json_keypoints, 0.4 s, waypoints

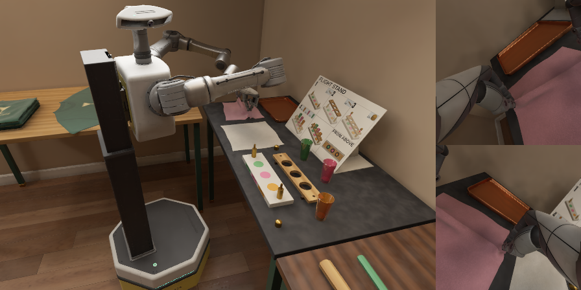R 605 60 55, 0 0 -100, 96 -28 0, 0, tips 18 46 134, 18 57 135, 7 47 71, -11 45 65. L 660 258 53, 0 0 -100, -96 28 0, 0, tips 17 -40 135, 19 -50 134, 7 -48 68, -11 -47 60. Base. Camera -162 -1050 670, 39 75 -54, 89 -46 0
{"right": {"points": [605.8, 60.2, 175.1, 595.8, 62.9, 55.1, 615.0, 57.2, 55.0], "thumb": [17.9, 46.4, 134.0], "index": [17.9, 57.4, 135.5], "middle": [7.2, 47.3, 71.4], "ring": [-10.5, 45.3, 64.6]}, "left": {"points": [660.3, 258.0, 172.8, 650.7, 260.9, 52.8, 670.0, 255.4, 52.8], "thumb": [16.8, -40.4, 134.9], "index": [19.0, -50.5, 134.1], "middle": [7.4, -48.2, 67.6], "ring": [-10.7, -47.0, 60.2]}, "base": [0.0, 0.0, 0.000]}

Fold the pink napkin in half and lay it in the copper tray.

{"right": {"points": [601.3, 62.6, 167.1, 592.2, 64.7, 47.0, 611.4, 59.1, 47.1], "thumb": [16.7, 38.3, 134.5], "index": [17.0, 62.7, 135.4], "middle": [6.2, 47.0, 80.5], "ring": [-10.6, 43.3, 70.9]}, "left": {"points": [656.8, 259.9, 164.8, 647.2, 262.7, 44.8, 666.4, 257.2, 44.8], "thumb": [23.8, -87.0, 108.0], "index": [28.0, -10.1, 104.9], "middle": [7.3, -48.2, 68.0], "ring": [-10.7, -46.4, 60.3]}, "base": [0.2, -0.2, -0.001]}
